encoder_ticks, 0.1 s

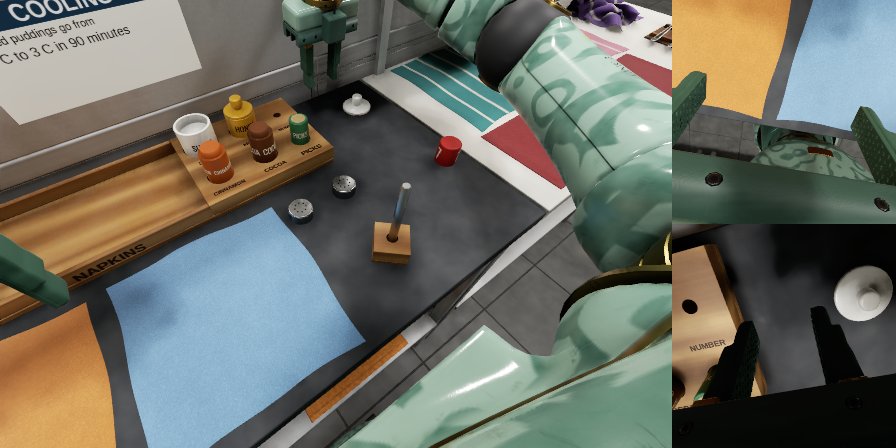R joints 99 39 -65 67 121 -128 70, 660 -324 94, 9 1 -100, 1 -100 -1, 40. L joints 138 41 -94 126 155 -109 120, 389 138 181, 0 0 -100, 0 -100 0, 110. Torso joints 185. Base. Head -34 54. Camera 199 -41 386, 48 -33 -81, -57 -82 0
3179,2489,1312,2809,3423,587,2845,40,3619,2510,983,3483,3812,805,3412,110,185,0,0,2048,1656,2666

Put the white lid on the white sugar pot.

3142,2532,1354,2805,3396,588,2786,40,3622,2510,983,3483,3815,803,3413,110,184,0,0,2048,1656,2666
